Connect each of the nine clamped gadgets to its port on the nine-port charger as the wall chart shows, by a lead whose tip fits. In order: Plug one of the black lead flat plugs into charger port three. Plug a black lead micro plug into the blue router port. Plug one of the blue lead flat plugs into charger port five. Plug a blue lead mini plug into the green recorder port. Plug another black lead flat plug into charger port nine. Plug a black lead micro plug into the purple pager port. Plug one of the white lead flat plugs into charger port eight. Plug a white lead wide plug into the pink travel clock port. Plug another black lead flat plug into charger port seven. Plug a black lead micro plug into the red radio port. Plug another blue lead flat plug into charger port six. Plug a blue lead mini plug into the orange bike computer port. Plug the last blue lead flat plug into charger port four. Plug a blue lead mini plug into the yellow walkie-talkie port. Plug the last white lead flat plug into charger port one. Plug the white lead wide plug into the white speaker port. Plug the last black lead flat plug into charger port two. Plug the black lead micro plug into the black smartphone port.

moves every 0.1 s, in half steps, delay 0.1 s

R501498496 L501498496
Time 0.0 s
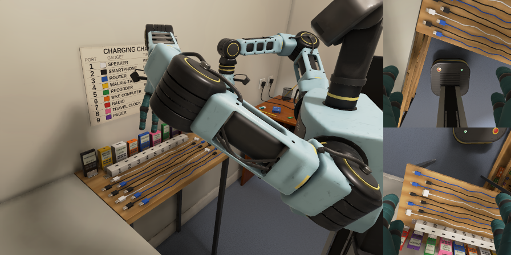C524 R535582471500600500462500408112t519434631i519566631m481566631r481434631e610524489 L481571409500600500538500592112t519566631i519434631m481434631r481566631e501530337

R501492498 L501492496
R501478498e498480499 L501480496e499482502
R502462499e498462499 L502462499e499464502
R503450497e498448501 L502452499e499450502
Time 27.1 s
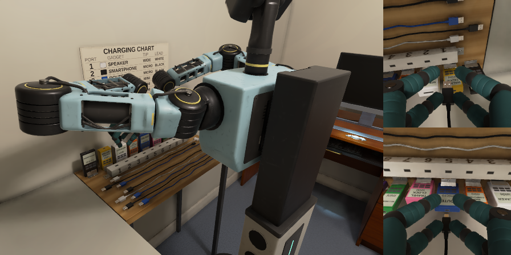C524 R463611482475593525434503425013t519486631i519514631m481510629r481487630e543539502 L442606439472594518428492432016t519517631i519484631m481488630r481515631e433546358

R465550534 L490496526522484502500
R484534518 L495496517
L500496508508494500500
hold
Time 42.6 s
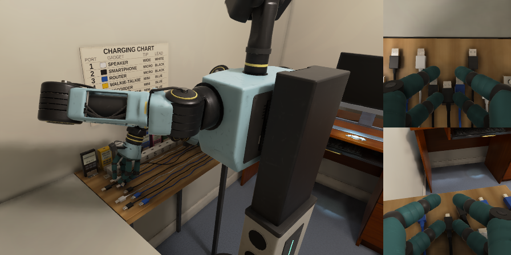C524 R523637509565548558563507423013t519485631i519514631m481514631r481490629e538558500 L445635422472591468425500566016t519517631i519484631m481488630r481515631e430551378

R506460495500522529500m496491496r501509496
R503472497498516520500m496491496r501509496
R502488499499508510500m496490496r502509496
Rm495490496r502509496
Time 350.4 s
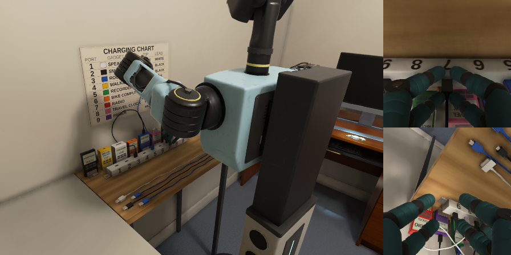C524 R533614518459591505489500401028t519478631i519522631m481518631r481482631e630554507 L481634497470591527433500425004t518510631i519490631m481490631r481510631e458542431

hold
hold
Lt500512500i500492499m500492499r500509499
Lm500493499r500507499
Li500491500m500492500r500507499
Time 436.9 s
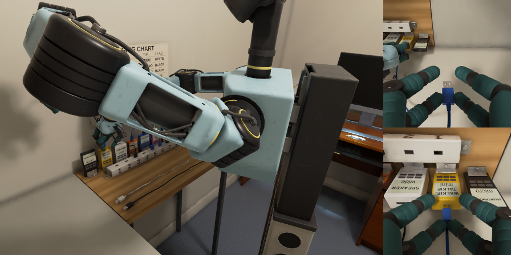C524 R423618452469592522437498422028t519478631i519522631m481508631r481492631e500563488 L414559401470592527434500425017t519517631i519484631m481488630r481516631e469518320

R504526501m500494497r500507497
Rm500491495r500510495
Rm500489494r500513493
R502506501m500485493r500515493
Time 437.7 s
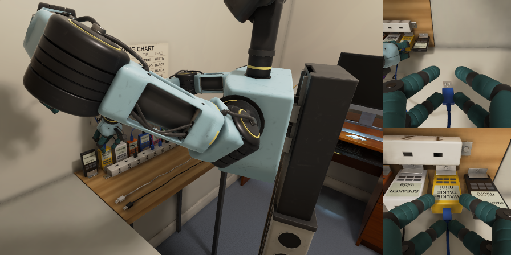C524 R423620452469592522437498422028t519478631i519522631m481508630r481492630e500564487 L414559401470592527434500425017t519517631i519484631m481488630r481516631e469518321

R504500501
Rm500502500r500498500
Rm500507499r500493499
hold
Rm500507498r500493498
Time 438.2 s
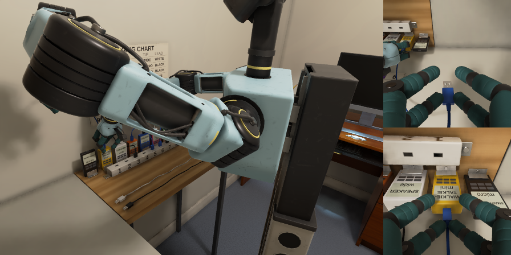C524 R423620452469593522437498422028t519478631i519522631m481512629r481489629e500564488 L414559401470592527434500425017t519517631i519484631m481488630r481516631e469518321

Rm500507500r500492500
Rm500504502r500495502
hold
Rr500500502
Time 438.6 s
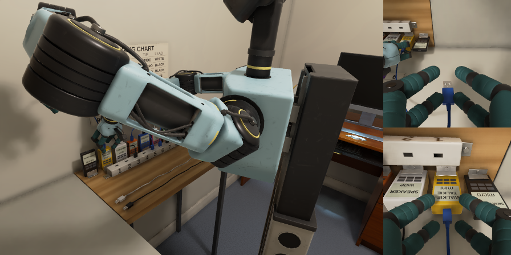C524 R423620452470593522437498422028t519478631i519522631m481518629r481482629e500564488 L414559401470592527434500425017t519517631i519484631m481488630r481516631e469518320

hold
hold
R507462496
R515426490
R531398478
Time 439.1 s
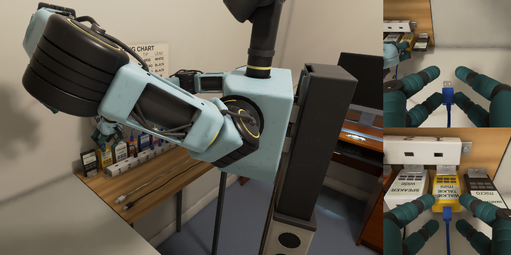C524 R424615451469593522437498422028t519478631i519522631m481519631r481482631e500562488 L414559401470592527434500425017t519517631i519484631m481488630r481516631e469518320

R550396464e500454508 L509502505
R577418451501496498500e504462514 L528520527
R599448445499492496500 L551542554499498502500
R617476447498488493500 L568560576
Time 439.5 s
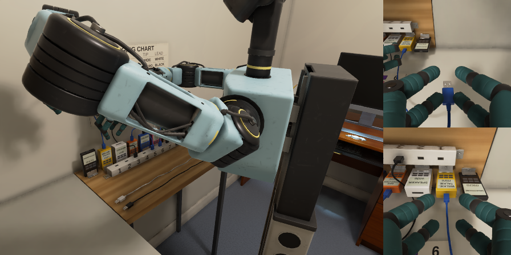C524 R435600444469593521439498421028t519478631i519522631m481519631r481482631e501556491 L417562404470592527434500425017t519517631i519484631m481488630r481516631e469518322

R625492455496484491500 L576566584e486488548
R630504481497482489500 L576568584499500502500e488486557
R631510507498482487500 L574568582e487486567
R626514541498480487500 L574568582e487488575
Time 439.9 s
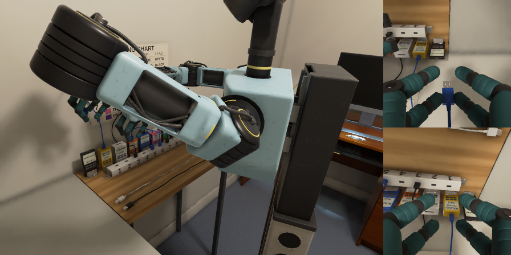C524 R453600438471594517446499416028t519478631i519522631m481519631r481482631e503557495 L428573417469591526434499424017t519517631i519484631m481488630r481516631e467516328

R614514566498480487500 L574568582500500500500
R601518590496480486500 L574570584
R586518604498482487500 L574570584500500500500
R575518613498482487500 L572570583e495504603
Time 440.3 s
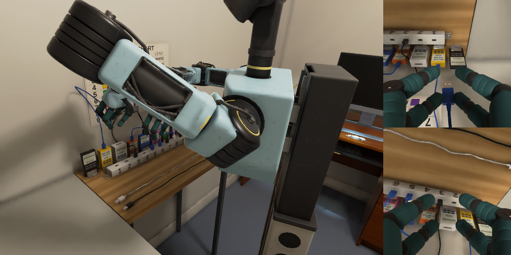C524 R473602450475596512457500410028t519478631i519522631m481519631r481482631e515559510 L441585431468591525435498424017t519517631i519484631m481488630r481516631e465514342

R568518618498482487500 L572570583499500502500
R566518619498482487500 L568572580
R565518621497480489500 L568574582
R569520616497480489500 L564576581
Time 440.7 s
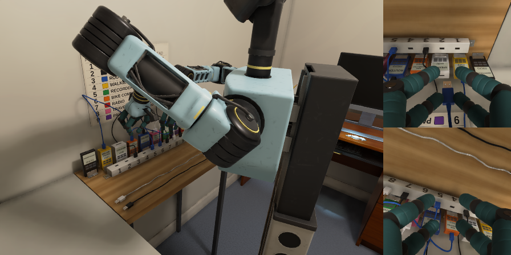C524 R485605470480598507467501406028t519478631i519522631m481519631r481482631e539560524 L453598446467592524435496424017t519517631i519484631m481488630r481516631e465515361

R572518612499480489500 L558578581500500500500e520542610
R577520608499480489500 L546582578499500502500
R580520606499482489500 L530588575
R580520606497480489500 L510594565e502594571
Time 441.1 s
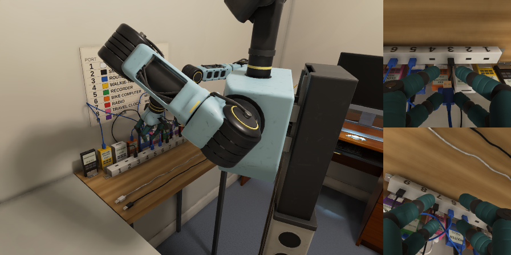C524 R497609490485599503479500402028t519478631i519522631m481519631r481482631e567556528 L462612460467592522435495424017t519517631i519484631m481488630r481516631e468522380

R573518600499482489500 L495596555e488616549
R549512568500486492500 L488584536e483612529
R524506534 L488566521e489586516
L491538510501500502500e494552505
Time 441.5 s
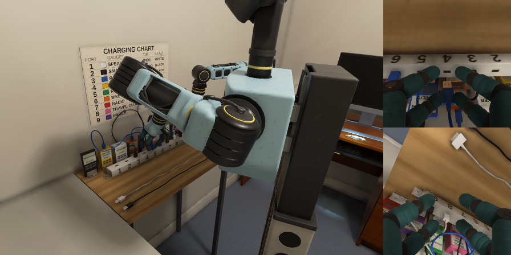C524 R509612506490600501489499401028t519478631i519522631m481519631r481482631e587551524 L462628469467592522435495424017t519517631i519484631m481488630r481516631e468540390

L495516503
R503498497
hold
L501500496502500501500
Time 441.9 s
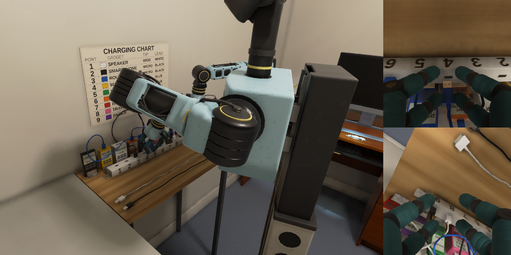C524 R509613506491600501489500401028t519478631i519522631m481519631r481482631e588551523 L461631470466591522435495424017t519517631i519484631m481488630r481516631e467546391

hold
hold
L501498498
hold
R499498496
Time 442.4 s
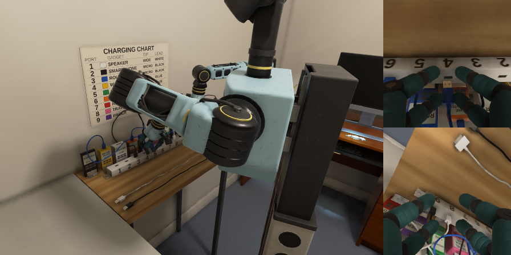C524 R509612506491600501489500401028t519478631i519522631m481519631r481482631e588551523 L461631470466591523435495424017t519517631i519484631m481488630r481516631e467546390

hold
hold
hold
hold
L499508496498500501500
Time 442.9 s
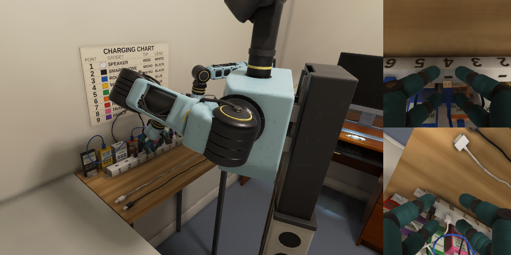C524 R509612506491600501489500401028t519478631i519522631m481519631r481482631e588551523 L461631470466591523435495424017t519517631i519484631m481488630r481516631e467546391

R501500498 L497516495e498522499
L495516496e498528501
L494512500498500499500e497528497
L493508502
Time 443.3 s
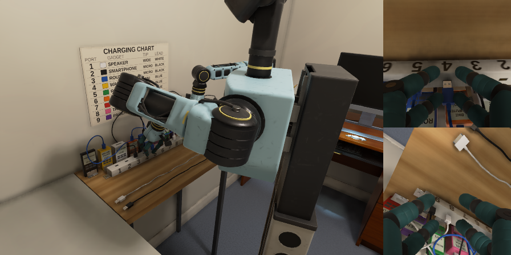C524 R509613506491600501489500401028t519478631i519522631m481519631r481482631e588551523 L460634470466591522435494424017t519517631i519484631m481488630r481516631e467549391

L495506503
L498506499
L503508497
L502510499501492502500
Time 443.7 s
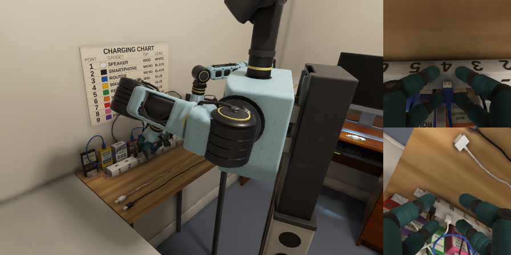C524 R509613506491600501489500401028t519478631i519522631m481519631r481482631e588551523 L459635471466592521435494424017t519517631i519484631m481488629r481516631e467551391

L502510499503490503500e502518507
L501510498503502503500e495522490
L497510495502518501500e485520479
L497510495500512500500
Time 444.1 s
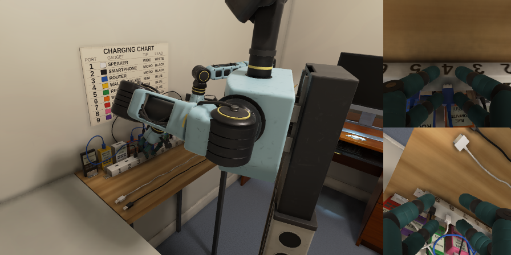C524 R509613506491600501489500401028t519478631i519522631m481519631r481482631e587551523 L459636471464591522436494423017t519517631i519484631m481488629r481516631e467553391

L501508498500494500500
L502508501500490500500
L502506501500496500500
hold
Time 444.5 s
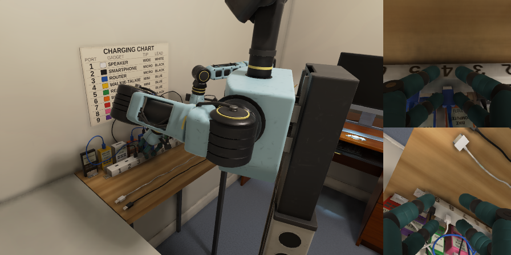C524 R509613506491600501489500401028t519478631i519522631m481519631r481482631e587551523 L459637471464591522436494423017t519517631i519484631m481488629r481515631e466555390

hold
L499504496500502500500
hold
hold
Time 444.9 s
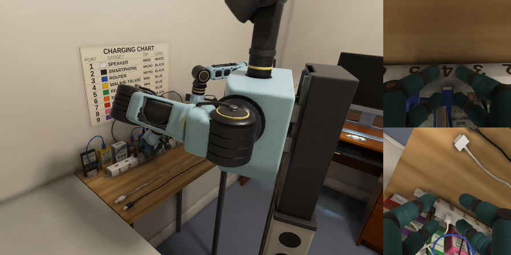C524 R509613506491600501489500401028t519478631i519522631m481519631r481482631e587551523 L459637471464590523435494424017t519517631i519484631m481488629r481516631e466555390

hold
Lm500492500r500504500
Lm500493498r500507500
Lm500493498r500509500
Lm500492499r500505500
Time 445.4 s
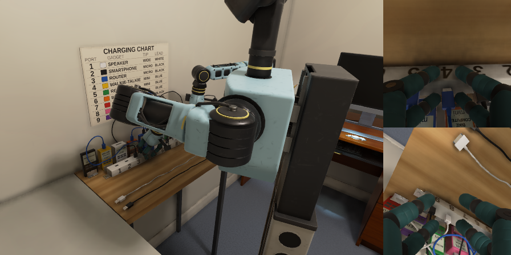C524 R509613506491600501489500401028t519478631i519522631m481519631r481482631e587551523 L459638471464591523435494424017t519517631i519484631m481483628r481519631e466555390

Lm500496502r500500501
Lm500499503r500497500
L501498498m500502503
Lm500502502r500498500
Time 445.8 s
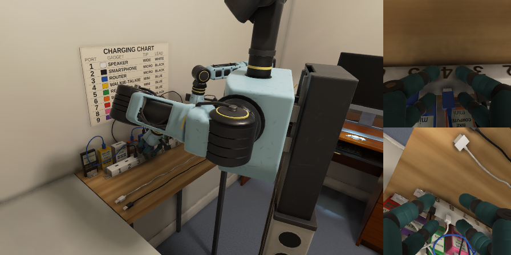C524 R509613506491600501489500401028t519478631i519522631m481519631r481482631e588551523 L459638471464591523435494424017t519517631i519484631m481479630r481521631e466555390

hold
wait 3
L499498496
hold
hold
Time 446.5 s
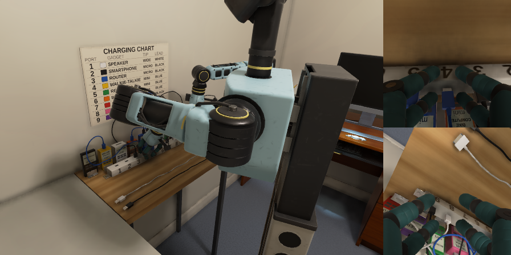C524 R509613506491600501489500401028t519478631i519522631m481519631r481482631e588551523 L459638471464591523435494424017t519517631i519484631m481480631r481520631e466555390

hold
L499478496504502493500
L495458496507504490500
L495458496509502490500
R501498496
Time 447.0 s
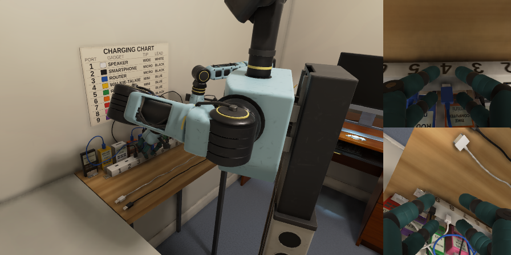C524 R509613506491600501489500401028t519478631i519522631m481519631r481482631e588551523 L458635471467591525434497425017t519517631i519484631m481480631r481520631e464554387

hold
hold
hold
Lt500496500i500506500m500504500r500495500
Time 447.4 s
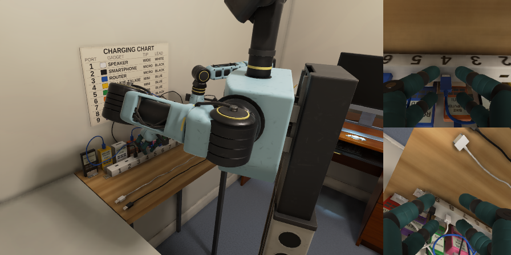C524 R509613506491600501489500401028t519478631i519522631m481519631r481482631e588551523 L458632471470591527434500425017t519517631i519484631m481480631r481520631e463553386

hold
Lt500496500m500504500r500495500
Lt500496500m500504500r500495500
Lm500504500r500495500
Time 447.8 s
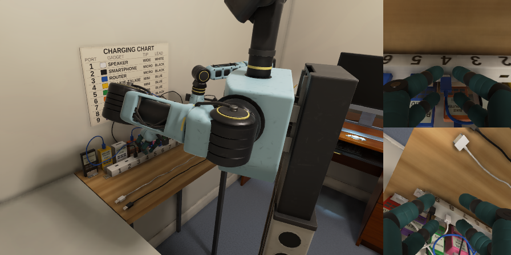C524 R509613506491600501489500401028t519478631i519522631m481519631r481482631e588551523 L458632470470591527434500425008t519513631i519489631m481484631r481516631e463553386

Lm500504500
Li500502499m500501500
Lt500496499i500507497m500506498r500494498
Lt500500501i500500499m500502500r500499500
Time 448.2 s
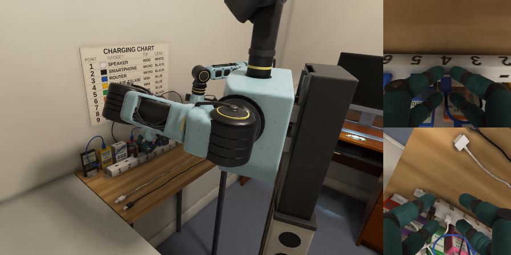C524 R509613506491600501489500401028t519478631i519522631m481519631r481482631e588551523 L458632471469591527434500425004t519510631i519490631m481488631r481511631e463553386

Lt500501500i500498500
Lm500500501
L501506496t500501500i500498501
L501514496
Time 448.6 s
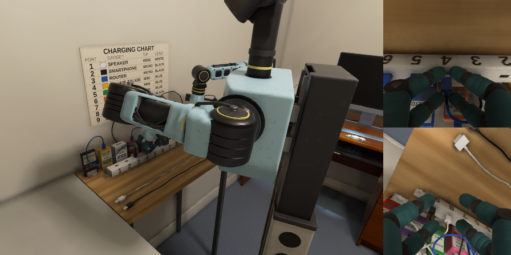C524 R509613506491600501489500401028t519478631i519522631m481519631r481482631e588551523 L458632471469591527434500425004t519510631i519490630m481489631r481510631e463553386

L501520498
L501524498
L501524496498500499500
L501520496
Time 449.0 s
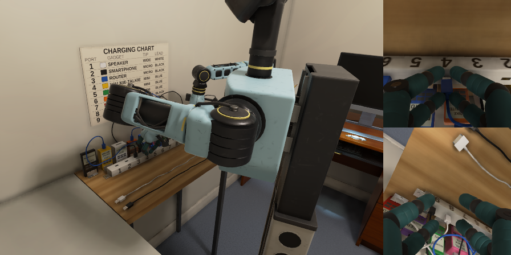C524 R509612506491600501489500401028t519478631i519522631m481519631r481482631e588551523 L458634471469591528434500425005t519511631i519489631m481491630r481510631e463554386

L499504498
L499496496
Lm500499502r500501501
hold
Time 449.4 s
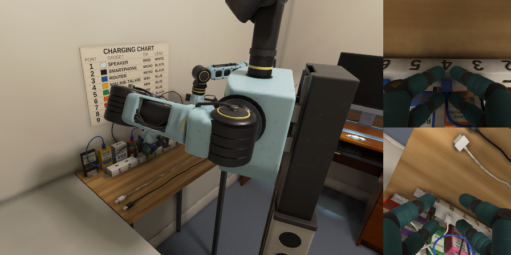C524 R509613506491600501489500401028t519478631i519522631m481519631r481482631e587551523 L458635471469591527434500425005t519511631i519489631m481489631r481510631e463554386

L501498498
Lm500501500
hold
Lt500509500i500491500m500491500r500508499
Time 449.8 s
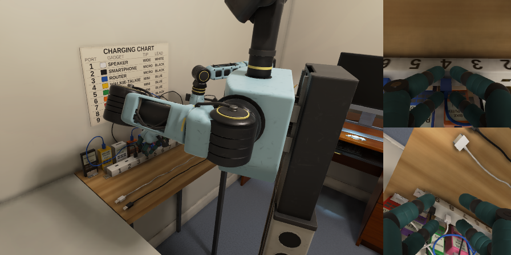C524 R509613506491600501489500401028t519478631i519522631m481519631r481482631e588551523 L458634470469591527434500425005t519511631i519489631m481489632r481511632e463554386

Lt500512500m500492499
Li500491500r500508500
Li500493500m500491499r500507500
Lm500494500
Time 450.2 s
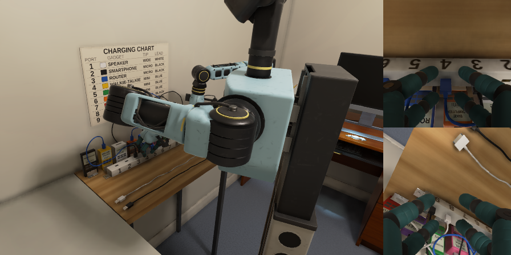C524 R509613506491600501489500401028t519478631i519522631m481519631r481482631e588551523 L458634470469591527434500425024t519522631i519481631m481482631r481518631e463554386

Lm500496500
Lm500499500
hold
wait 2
L506466493t500495500i500505500m500505500r500495500
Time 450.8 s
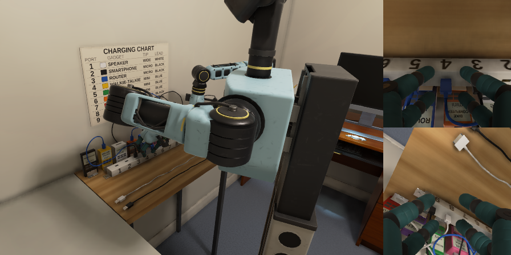C524 R509613506491600501489500401028t519478631i519522631m481519631r481482631e588551523 L458634471469591527434500425029t519523631i519477631m481477631r481522631e463554386

L510432488498502499500e494454486
L513410483490508499500t500495500i500505500m500505500r500495500
L516412482480514498500t500497499i500504499m500504499r500496499
L516420480470522497500t500492497i500512496m500511496r500488496
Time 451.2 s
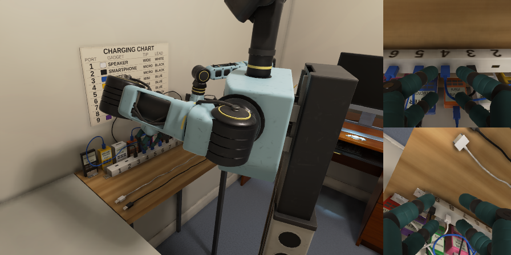C524 R509613506491600501489500401028t519478631i519522631m481519631r481482631e588551523 L460624469470592525432498426019t519518631i519482631m481482631r481518631e462548384

L515430477466526496500t500499500i500501500m500501500r500499500
L510444465461528497500t500501501
L504460451461526497500
L496478441459526497500m500498501
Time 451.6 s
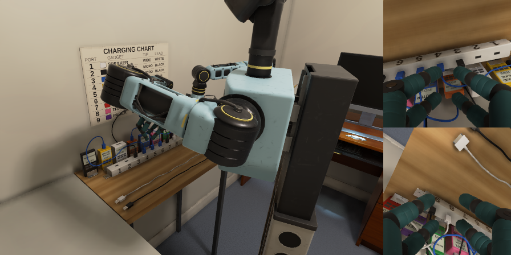C524 R509613506491600501489500401028t519478631i519522631m481519631r481482631e588551523 L462612464474596510422485439014t519516631i519485631m481485630r481515630e463542385

L492490435461526497500
L488500434459528497500
L485506435459528497500e502496501
L485508437459528497500e503496503
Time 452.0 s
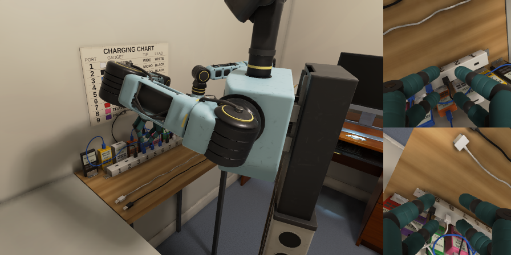C524 R509613506491600501489500401028t519478631i519522631m481519631r481482631e588551523 L460611453476597491413474458016t519516631i519484631m481483631r481516631e463540384

L484510439461528497500
L484512439461528499500
L484516439461526499500
L484518439461526499500
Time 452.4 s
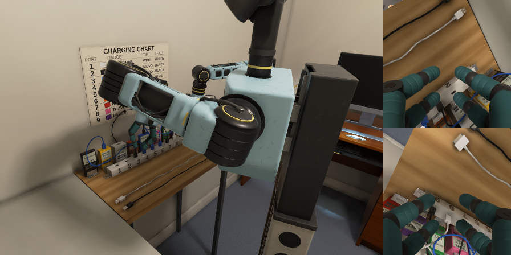C524 R509613506491600501489500401028t519478631i519522631m481519631r481482631e588551523 L457613442474593473407468480016t519516631i519484631m481483631r481516631e463540384

L484518441459526497500
L483518443459528497500
L483518443461528497500
L485520444461528497500e505506510
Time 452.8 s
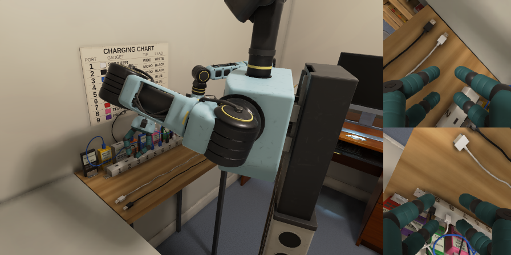C524 R509613506491600501489500401028t519478631i519522631m481519631r481482631e588551523 L453616431469584455405468506016t519516631i519484631m481483631r481516631e463542385

L485522444461526497500
L486524446461526499500
L486524448463526500500
L488526449463528498500
